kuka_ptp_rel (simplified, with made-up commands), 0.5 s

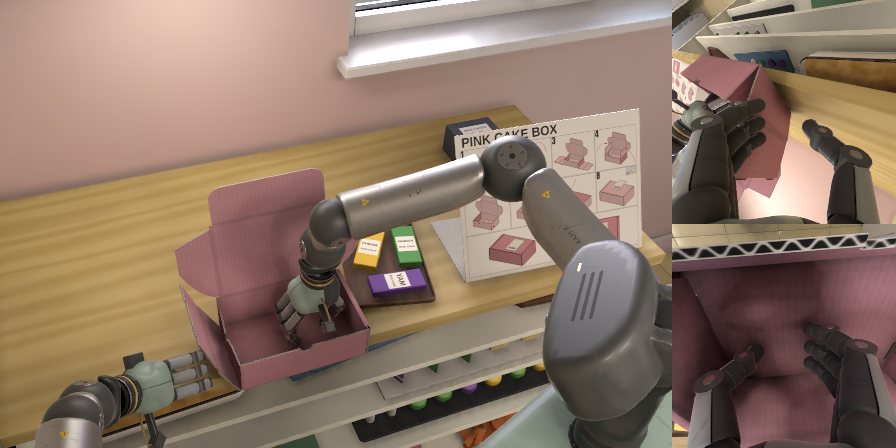R joints 110 11 -120 83 -64 14 91, 617 -61 882, 15 0 -99, 31 95 5, 46, tips 0 -32 144, 23 30 146, 0 31 147, -23 31 146. L joints 99 59 -114 94 -25 31 16, 631 192 930, 27 -76 -59, 64 60 -49, 43, tips 0 31 145, 23 -30 146, 0 -30 147, -23 -28 147. Torso joints 660. Base. Camera -64 493 1920, 55 -50 -67, -65 -76 3

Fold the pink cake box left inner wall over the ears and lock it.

R: PTP_REL {A1 0.01, A2 -0.07, A3 0.01, A4 -0.05, A5 -0.05, A6 0.03, A7 0.03}
R: GRIP(46.4)
R: SET_index({index_x 0.0, index_y 2.3, index_z 0.0})
L: PTP_REL {A1 7.96, A2 -15.68, A3 1.26, A4 -10.15, A5 -17.27, A6 5.80, A7 12.70}
L: SET_ring({ring_x 0.0, ring_y -1.0, ring_z -0.3})
